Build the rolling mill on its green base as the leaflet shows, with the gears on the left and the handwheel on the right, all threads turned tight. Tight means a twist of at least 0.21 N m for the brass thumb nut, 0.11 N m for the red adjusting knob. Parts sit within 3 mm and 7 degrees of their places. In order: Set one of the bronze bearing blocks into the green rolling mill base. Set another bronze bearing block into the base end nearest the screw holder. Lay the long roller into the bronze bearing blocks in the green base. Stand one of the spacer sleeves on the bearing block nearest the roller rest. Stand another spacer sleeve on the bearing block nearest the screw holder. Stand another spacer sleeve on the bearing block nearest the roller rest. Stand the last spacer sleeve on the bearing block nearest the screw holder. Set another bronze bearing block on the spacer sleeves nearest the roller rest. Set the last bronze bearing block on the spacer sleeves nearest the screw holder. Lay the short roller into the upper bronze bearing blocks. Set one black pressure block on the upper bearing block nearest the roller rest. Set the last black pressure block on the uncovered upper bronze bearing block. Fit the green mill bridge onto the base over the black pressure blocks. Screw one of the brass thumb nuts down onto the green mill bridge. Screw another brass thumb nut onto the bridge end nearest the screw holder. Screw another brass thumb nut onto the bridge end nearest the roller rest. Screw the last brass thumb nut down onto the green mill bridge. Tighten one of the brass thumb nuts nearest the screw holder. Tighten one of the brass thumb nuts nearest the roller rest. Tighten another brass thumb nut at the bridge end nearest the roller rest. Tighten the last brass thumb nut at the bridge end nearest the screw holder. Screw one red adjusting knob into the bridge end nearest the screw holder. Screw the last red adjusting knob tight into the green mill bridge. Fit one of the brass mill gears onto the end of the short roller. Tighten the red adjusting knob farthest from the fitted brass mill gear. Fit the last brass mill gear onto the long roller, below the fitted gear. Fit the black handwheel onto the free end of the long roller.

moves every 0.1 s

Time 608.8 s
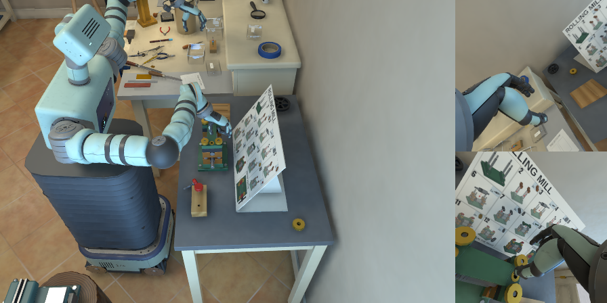C549 R493730473499600499597501474036t513506605i513572605m505537562e453679406 L465682578500600500401500486048t513491604i517431606m504430605e384666613

R505498496
hold
hold
hold
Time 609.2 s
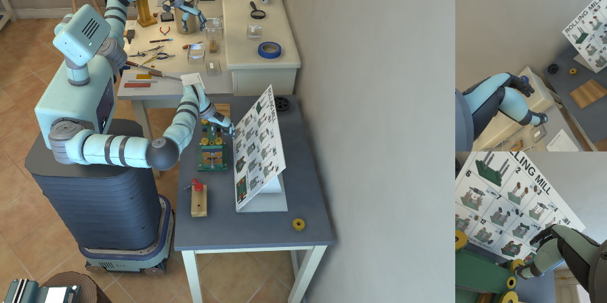C549 R495730472500600499597500474036t513506605i513573605m505537562e453680406 L465682577500600500401500486048t513491604i517431606m504430605e384666613

hold
R500499498
R500498496
R501498494
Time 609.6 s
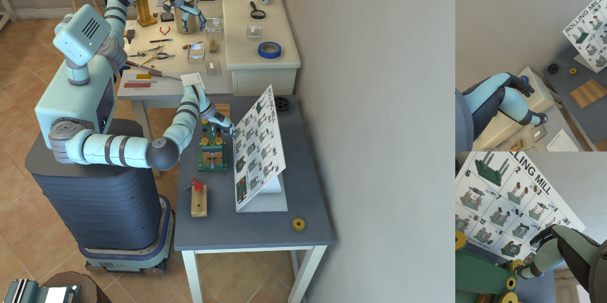C549 R496730472500600499597500474036t513506605i513573605m505537562e453680405 L465682578500600500401500486048t513491604i517431606m504430605e384666613

R501498494
R500499494
R500499494
R499499493
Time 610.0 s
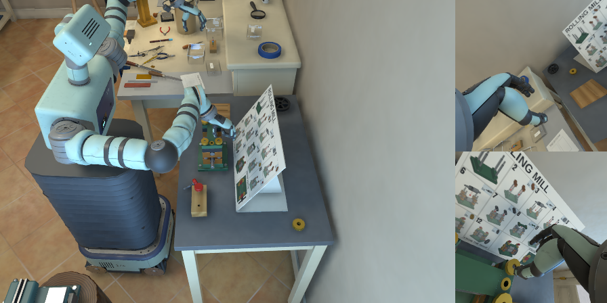C549 R497730469500600499597500475036t513506605i513573605m505537562e453680403 L465682578500600500401500486048t513491604i517431606m504430605e384666613

R498498493
R497498494
R497499494
R496499494
